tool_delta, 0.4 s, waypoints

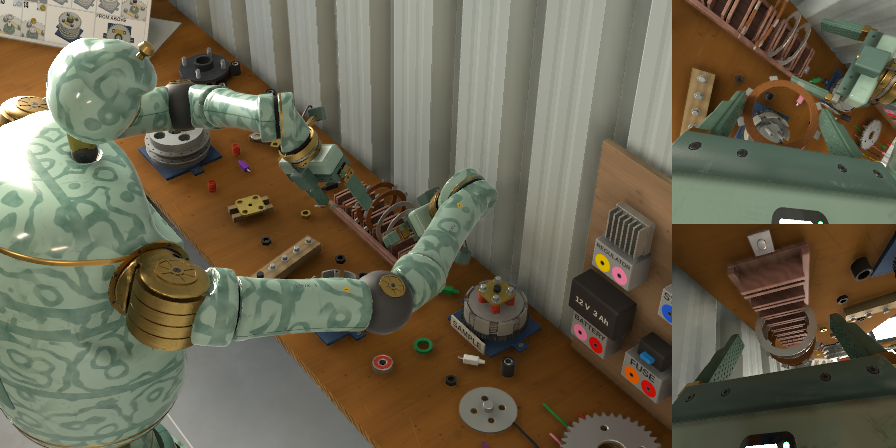R 99 1282 1469, -37 77 52, -82 -1 -57, 110. L -29 1192 1443, 49 87 2, 73 -40 -55, 92. Base. Camera 1363, -2 65 76, 100 4 0

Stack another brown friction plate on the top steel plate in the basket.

R501500502501500500500 L421516521494532568495 B500500500
